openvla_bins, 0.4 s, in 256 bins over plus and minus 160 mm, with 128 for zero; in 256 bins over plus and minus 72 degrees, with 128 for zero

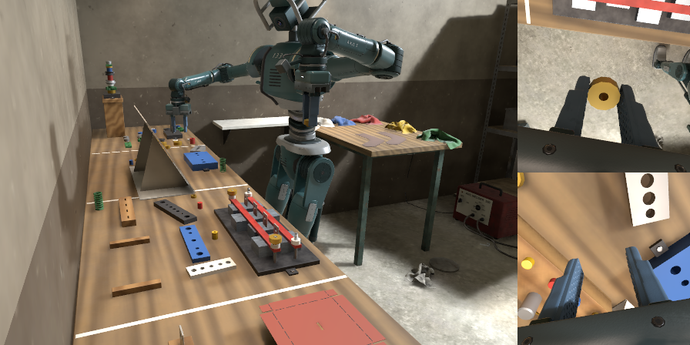R -378 -206 1884, 0 95 30, 99 3 -10, 44. L 128 -130 983, 0 96 29, -26 -28 92, 29. Base. Camera 1344, 1 -95 -30

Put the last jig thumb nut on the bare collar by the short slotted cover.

83 128 187 129 141 132 101 128 128 128 128 128 128 0 128 128 128
